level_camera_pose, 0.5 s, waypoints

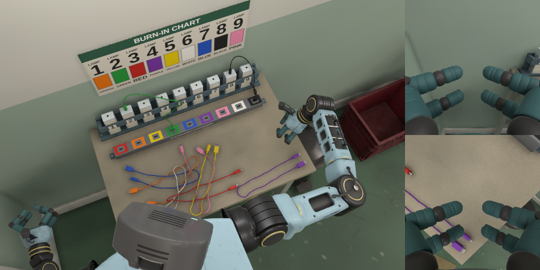R 278 1228 571, -37 93 5, 44 13 89, 22, tips 19 -19 109, 19 19 109, -19 19 109, -19 -19 109. L -554 1149 273, -37 9 93, 93 0 37, 22, tips 19 19 109, 19 -19 109, -19 -19 109, -19 19 109. Base. Camera 2125, -1 91 41, 100 1 0
R569807393463593505544513589022t500500500i500500500m500500500r500500500 L362787318463509593593500537022t500500500i500500500m500500500r500500500 B500500500

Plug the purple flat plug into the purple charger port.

R587816372495600496470502595021r500499500
